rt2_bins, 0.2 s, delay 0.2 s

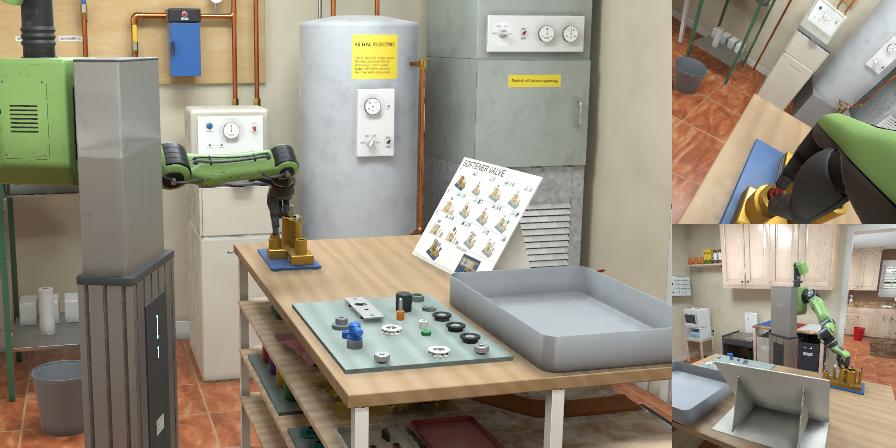R -282 -662 911, 1 -4 -100, 24 -97 5, 1, tips 15 36 125, 16 59 126, 7 45 66, -10 41 59. Base. Camera -787 1860 1401, 13 -97 -18, -99 -14 0

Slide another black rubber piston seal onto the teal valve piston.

0 128 128 128 128 128 128 232 128 129 128 129 126 128 128 127 131 128 127 131 128 128 128
